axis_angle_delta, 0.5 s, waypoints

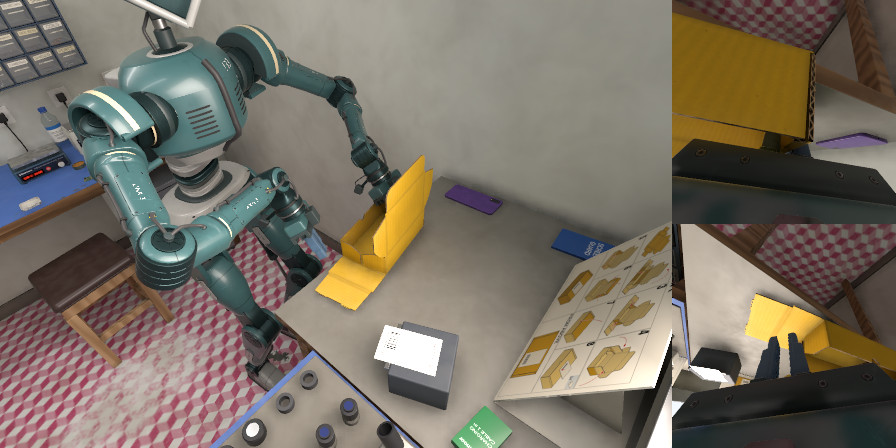R 382 -66 92, 43 3 -90, -47 86 -19, 14. L 499 208 30, 62 -8 -78, 12 99 -1, 9. Base. Camera 792 -579 729, -43 63 -65, 87 47 -12

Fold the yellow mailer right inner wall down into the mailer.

right position: -3.5 -1.9 -3.0; rotation: 0.28 -0.51 -0.82 21.2; gripper: 1.0
left position: 0.0 0.4 0.2; rotation: -0.99 0.14 0.00 6.7; gripper: 0.0
base: 0.0 0.0 0.0
